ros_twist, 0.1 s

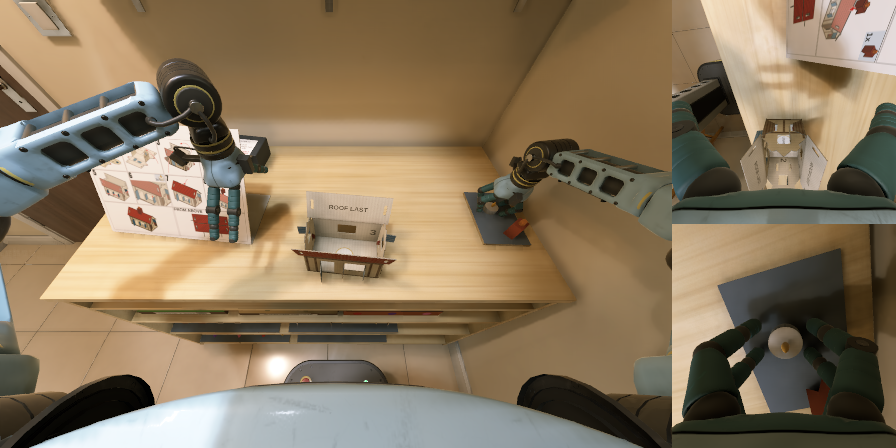R 574 -478 28, 19 -5 -98, -29 -96 0, 46, tips 18 -31 131, 19 31 131, -19 31 131, -19 -31 131. L 443 195 191, 0 0 -100, 99 -11 0, 112, tips 18 93 114, 19 -93 114, -19 -95 113, -19 95 113. Base. Head 0 54. Camera 127 0 552, 59 0 -81, 0 -100 0

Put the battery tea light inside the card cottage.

right_twist: {linear: {x: 0.000, y: 0.000, z: 0.000}, angular: {x: 0.00, y: 0.00, z: 0.00}}
right_gripper: {position: 0.038}
right_thumb: {thumb_x: 0.000, thumb_y: 0.020, thumb_z: 0.000}
right_index: {index_x: 0.000, index_y: -0.017, index_z: 0.001}
right_middle: {middle_x: 0.000, middle_y: -0.013, middle_z: 0.000}
right_ring: {ring_x: 0.000, ring_y: 0.010, ring_z: 0.000}
left_twist: {linear: {x: 0.000, y: 0.000, z: 0.000}, angular: {x: 0.00, y: 0.00, z: 0.00}}
left_gripper: {position: 0.112}
left_thumb: {thumb_x: 0.000, thumb_y: 0.000, thumb_z: 0.000}
left_index: {index_x: 0.000, index_y: 0.000, index_z: 0.000}
left_middle: {middle_x: 0.000, middle_y: 0.000, middle_z: 0.000}
left_ring: {ring_x: 0.000, ring_y: 0.000, ring_z: 0.000}
cmd_vel: {linear: {x: 0.000, y: 0.000}, angular: {z: 0.00}}
head: {pan: 0.00, tilt: 0.00}
